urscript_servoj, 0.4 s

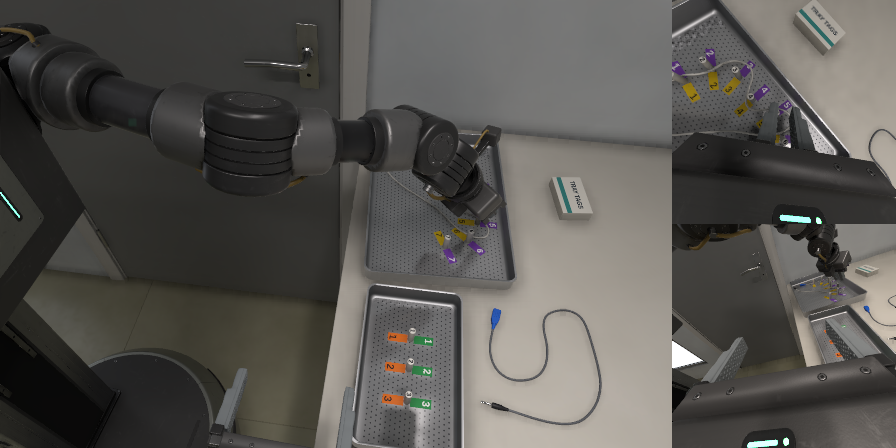R joints 64 34 -51 97 -55 27 -116, 534 -41 203, -10 96 -27, 99 8 -6, 110. L joints 98 -19 120 69 31 9 77, 743 400 64, 43 40 -81, 72 -69 4, 17. Torso joints 707. Camera 630 -228 773, -15 59 -79, 97 24 0
servoj([1.1250, 0.6011, -0.8944, 1.6994, -0.9610, 0.4694, -2.0311]) # right
rq_move(0) # right
servoj([1.7173, -0.3372, 2.0884, 1.2098, 0.5468, 0.1549, 1.3500]) # left
rq_move(215) # left
set_torso([0.707])

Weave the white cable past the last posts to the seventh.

servoj([1.1248, 0.6013, -0.8941, 1.7005, -0.9608, 0.4682, -2.0304]) # right
servoj([1.7137, -0.3747, 2.0298, 1.4326, 0.6152, -0.2090, 1.0580]) # left
rq_move(208) # left
